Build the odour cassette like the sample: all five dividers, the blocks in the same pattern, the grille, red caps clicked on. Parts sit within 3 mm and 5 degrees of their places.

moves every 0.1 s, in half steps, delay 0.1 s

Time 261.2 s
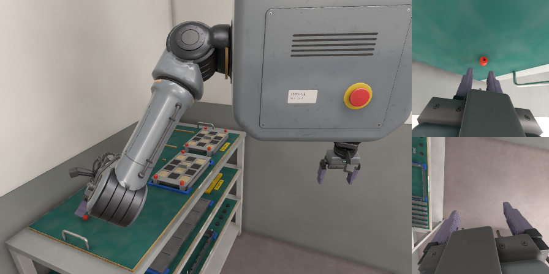C524 R611643453502598520600500493094e679541442 L386654434442582495509500400031e452583357

L499504499502500466500
L499504499504500465500
L497502497504500465500
L499502499502500466500
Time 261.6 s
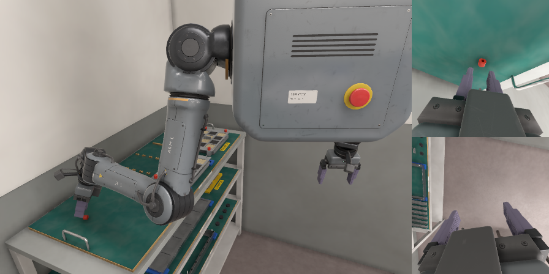C524 R611643453502598520600500493094e679541442 L386655434470595497509500400031e475603385

L499502499502500466500
L499500499504500465500
L500500500504500465500
L500498500502498466500
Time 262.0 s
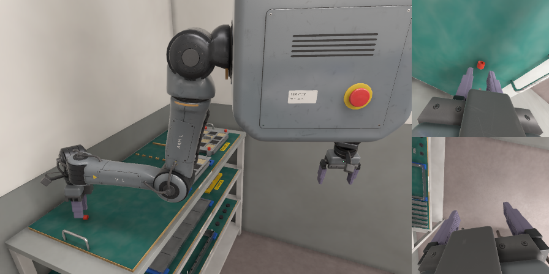C524 R611643453502598520600500493094e679541442 L387656434496600500509500400031e472604408

L499498499502498466500
L499498499502500466500
L500498500502500466500
L500496500502500466500
